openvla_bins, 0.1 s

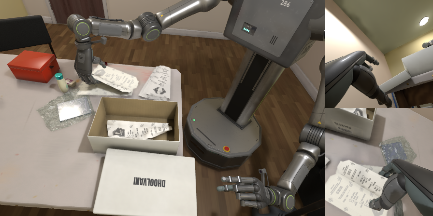R -308 -162 902, 19 23 95, -36 92 -15, 62, tips 15 5 148, 25 84 150, 5 86 149, -15 86 144, -33 94 130. L 210 268 629, -99 3 13, 13 54 83, 77, tips 18 10 148, 25 -122 149, 7 -48 76, -12 -44 70, -25 -45 64. Camera 1367, 7 -67 -74

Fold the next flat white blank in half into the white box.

128 128 128 128 128 128 139 128 128 128 128 128 128 128 128 128 128 128 128 128 128 128 128 128 128 128 128 128 171 128 128 128 128 128 128 128 128 128 128 128 128 128 128 128
